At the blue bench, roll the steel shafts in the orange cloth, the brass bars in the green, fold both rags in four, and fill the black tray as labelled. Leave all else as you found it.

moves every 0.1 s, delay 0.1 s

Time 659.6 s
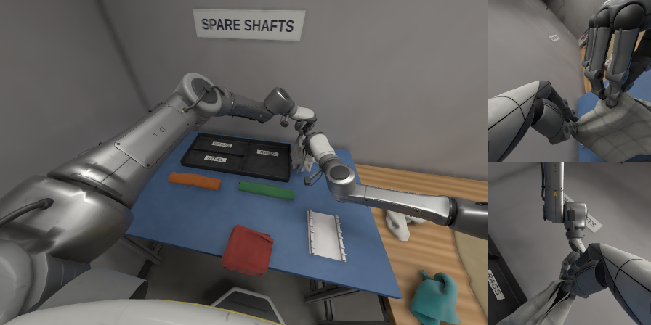C546 R565609382508561579472426561000t517544635i527556636m508555637r489551632e638577277 L570613406525595520404526494000t516463633i525450634m506450635r489449631e470547342 E512546

Rt506543476 Lt504464482
Rt506543476 L498499498t504464482
Rt506543476 Lt504464482
Rt506543476 Lt504464482
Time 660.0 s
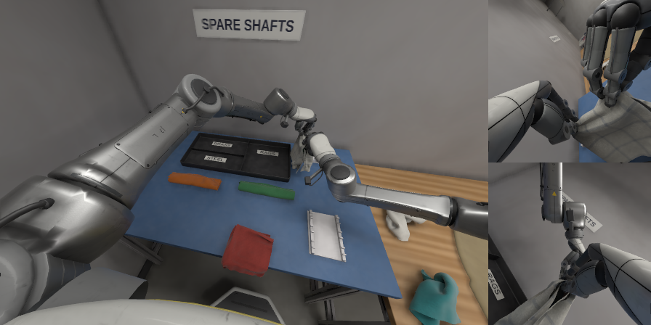C546 R565609382508561579472426561000t517544635i527556636m508555637r489551632e638577277 L570613406525595520404527494000t516463633i525450634m506450635r489449631e469547342 E512546

Rt506543476 Lt504464482
R497499499t506543476 L496498499t504464482
Rt506543476 Lt504464482
Rt506543476 Lt504464482
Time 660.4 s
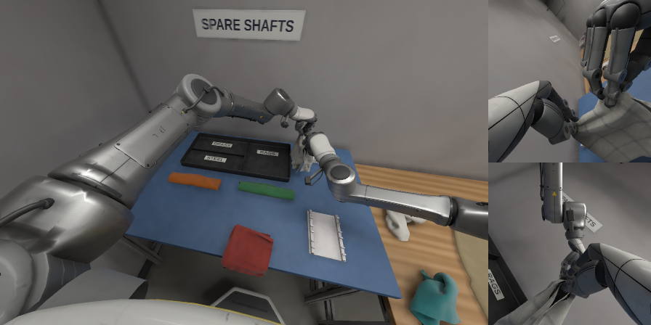C546 R565609382508561579472426561000t517544635i527556636m508555637r489551632e638577277 L570612406525595521404527494000t516463633i525450634m506450635r489449631e468546343 E512546

R498498498t506543476 Lt504464482
Rt506543476 Lt504464482
Rt506543476 Lt504464482
Rt506543476 L498499498t504464482
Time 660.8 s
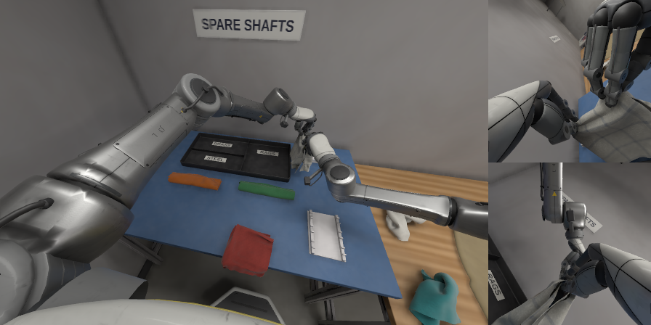C546 R565609382508561579472426561000t517544635i527556636m508555637r489551632e638577277 L570612406525595520404527494000t516463633i525450634m506450635r489449631e469546342 E512546

Rt506543476 Lt504464482
Rt506543476 Lt504464482
Rt506543476 Lt504464482
Rt506543476 Lt504464482
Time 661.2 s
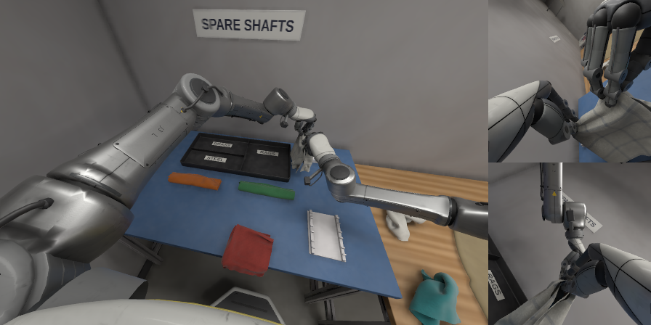C546 R565609382508561579472426561000t517544635i527556636m508555637r489551632e638577277 L570612406525595520404527494000t516463633i525450634m506450635r489449631e468546343 E512546

Rt506543476 Lt504464482
Rt506543476 Lt504464482
Rt506543476 Lt504464482
Rt506543476 Lt504464482
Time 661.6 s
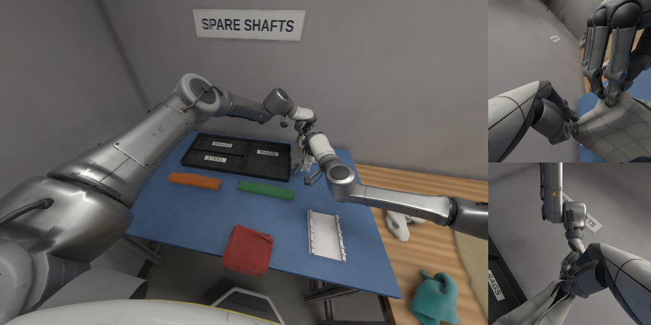C546 R565609382508561579472426561000t517544635i527556636m508555637r489551632e638577277 L570612406525595520404527494000t516463633i525450634m506450635r489449631e468546343 E512546

Rt506543476 Lt504464482
Rt506543476 Lt504464482
Rt506543476 Lt504464482
Rt506543476 Lt504464482
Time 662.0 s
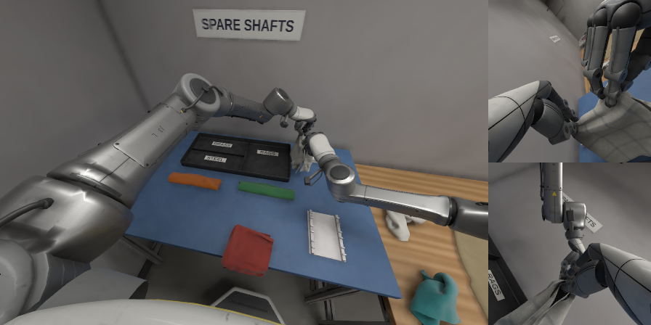C546 R565609382508561579472426561000t517544635i527556636m508555637r489551632e638577277 L570612406525595520404527494000t516463633i525450634m506450635r489449631e468546343 E512546

Rt506543476 Lt504464482
Rt506543476 Lt504464482
R499499499t506543476 L499499498499500499500t504464482
R500500499499499499500t506543476 L499500498499501497500t504464482
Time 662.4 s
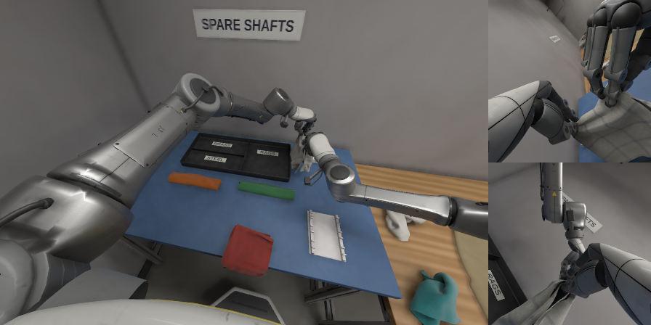C546 R565609382508561579472426561000t517544635i527556636m508555637r489551632e638577277 L570612406525595520404527494000t516463633i525450634m506450635r489449631e469547343 E512546

R502501498t506543476 L500501498499502494500t504464482
R503502498500499498500t506543476 L501502499498502491500t504464482
R503504498500498498500t506543476 L501505498498502490500t504464482
R503507498500498498500t506543476 L500508498498502490500t504464482
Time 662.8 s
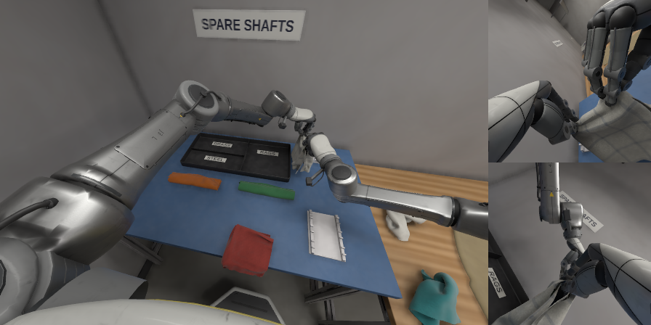C546 R566610382508561578469427561000t517544635i527556636m508555637r489551632e639576276 L571613406534592517407536496000t516463633i525450634m506450635r489449631e466554343 E512546

R501509498500498498500t506543476 L498510499499502492500t504464482
R498511499499498498500t506543476 L497511499499501495500t504464482
R493510500499498498500t506543476 L493509500500500497500t504464482
R489508501499498497500t506543476 L489507500500500498500t504464482
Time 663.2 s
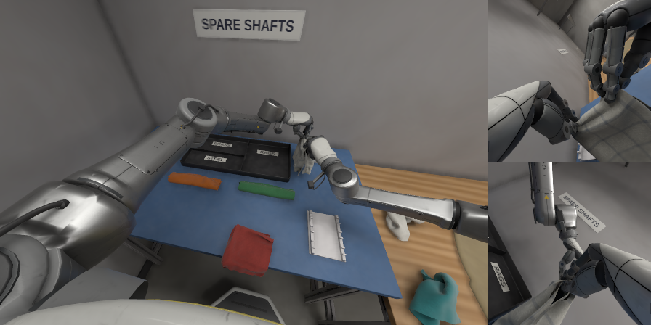C546 R567614382507562578466428560000t517544635i527556636m508555637r489551632e639578275 L571617406543589515410543497000t516463633i525450634m506450635r489449631e465561342 E512546

R485505503499497496500t506543476e492499513 L484505502500500498500t504464482
R481502504498497496500t506543476 L480504503501500498500t504464482
R479501504498497496500t506543476 L479502503t504464482
R478501504498497496500t506543476 L477502504501500499500t504464482
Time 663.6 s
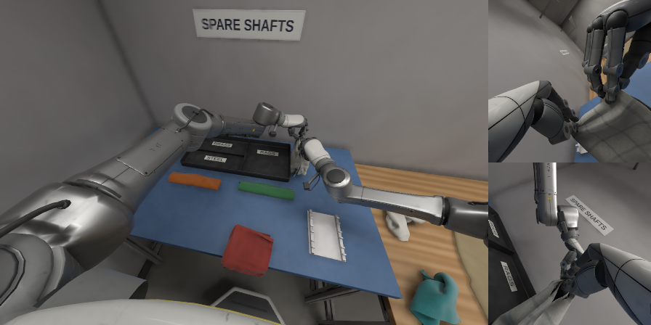C546 R561617383508563577460431560000t517544635i527556636m508555637r489551632e635578280 L565620407545588516411546497000t516463633i525450634m506450635r489449631e458565343 E512546

R478501504498496496500t506543476 L478501503501500499500t504464482
R479502504498496496500t506543476e488498516 L478502504t504464482
R479503504498496496500t506543476e488497516 L479504504501499499500t504464482
R480505505498496496500t506543476e487498516 L479505504501499498500t504464482
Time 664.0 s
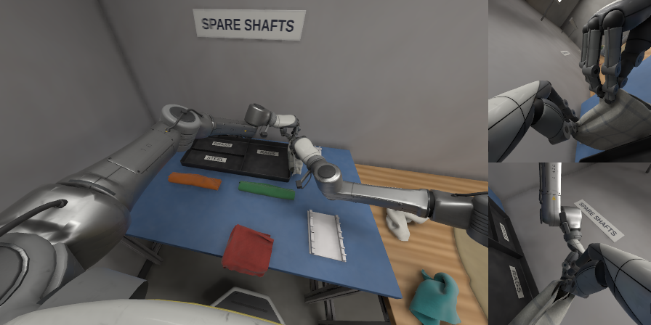C546 R552618385507564576453435560000t517544635i527556636m508555637r489551632e631578286 L557621409546587517412547498000t516462633i525450634m506450635r489449631e451566343 E512546

R480506505497496496500t506543476 L479506503t504464482
R480506504497496496500t506543476 L479507503501500499500t504464482
R480506504497496496500t506543476 L481507504501500499500t504464482
R481508503497496495500t506543476 L481508503501500498500t504464482
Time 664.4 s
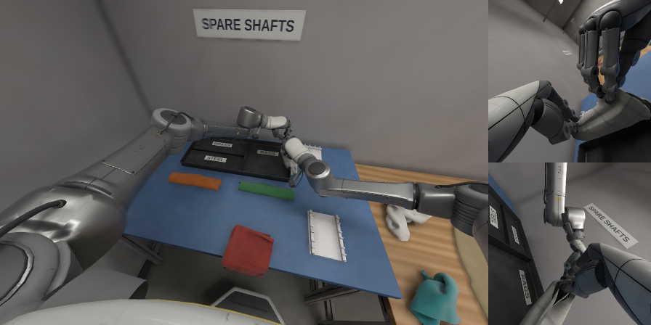C546 R545621387507567574446440559000t517544635i527556636m508555637r489551632e626577291 L549624411548586519413549498000t516462633i525450634m506450635r489449631e445569343 E512546

R481509503497496496500t506543476 L482509503t504464482
R482509504497496497500t506543476e486500513 L482510503501499499500t504464482
R483511503497497497500t506543476e485498514 L483511503501499499500t504464482
R484512503497497497500t506543476 L483512502501499499500t504464482
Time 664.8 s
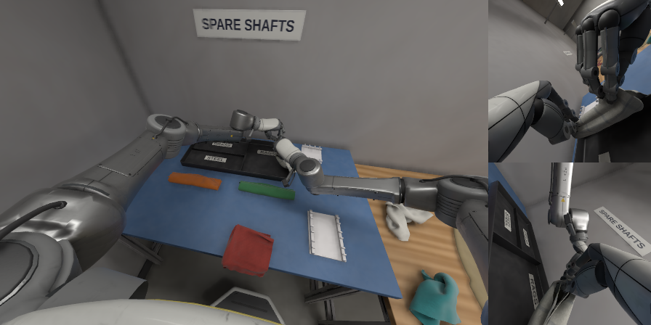C546 R538625389507569572440445558000t517544635i527556636m508555637r489551632e622577295 L543627413549585520414550498000t516462633i525450634m506450635r489449631e442572342 E512546

R483512503497497497500t506543476 L484512502501500499500t504464482
R484512503497497498500t506543476 L485512503501500499500t504464482
R484512503498497498500t506543476 L486513502501500499500t504464482
R486513503498498498500t506543476 L486514502502499499500t504464482
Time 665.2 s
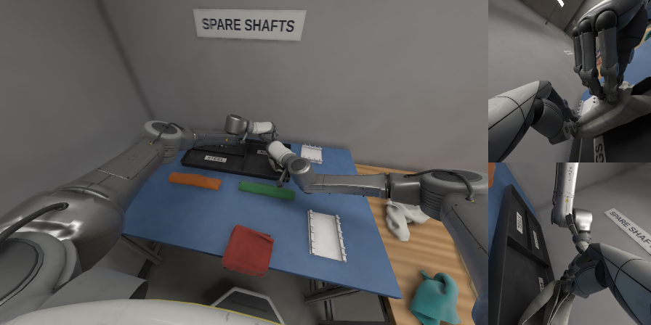C546 R531632391507572569435450558000t517544635i527556636m508555637r489551632e615578300 L536633415550584521414552498000t516462633i525450634m506450635r489449631e439578340 E512546

R486514502498498498500t506543476 L486514502502499499500t504464482
R486514502498498498500t506543476 L486514502501499499500t504464482
R486514502498498499500t506543476e484506508 L487513501501499499500t504464482
R486514502498498499500t506543476 L488513501t504464482
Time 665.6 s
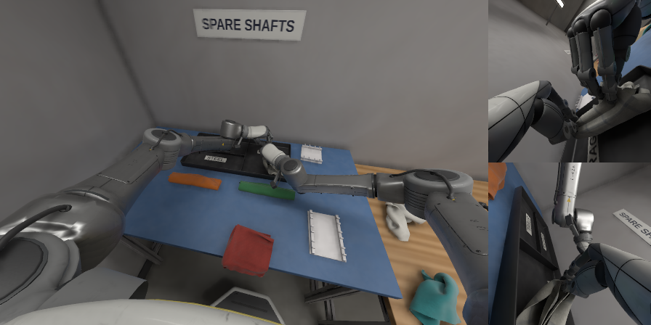C546 R525638393507573568432454557000t517544635i527556636m508555637r489551632e609581303 L530640416551583523415553498000t517462633i525450634m506450635r489449631e437583338 E512546

R487512502498498499500t506543476 L488512501501499500500t504464482
R487511501498498499500t506543476 L488512501501499500500t504464482
R487510501498498499500t506543476 L488511501t504464482
R487510501498499499500t506543476 L489510500t504464482
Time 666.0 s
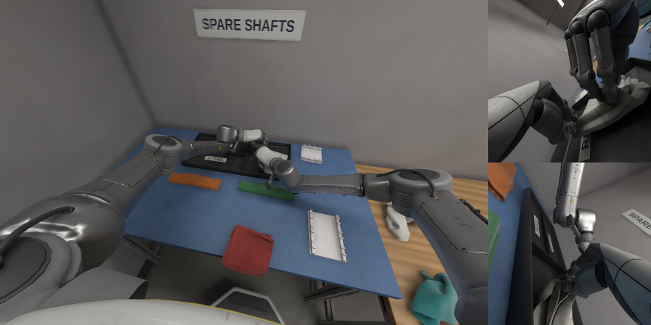C546 R520643394506575566431456557000t517544635i527556636m508555637r489551632e605583305 L526644417551582525415553498000t517462633i525450634m506450635r489449631e437586337 E512546

R488509501498499499500t506543476 L489509500501499500500t504464482
R488509501t506543476 L489508500t504464482
R489508501499499500500t506543476 L489507500t504464482
R490507500498499500500t506543476 L491506500t504464482
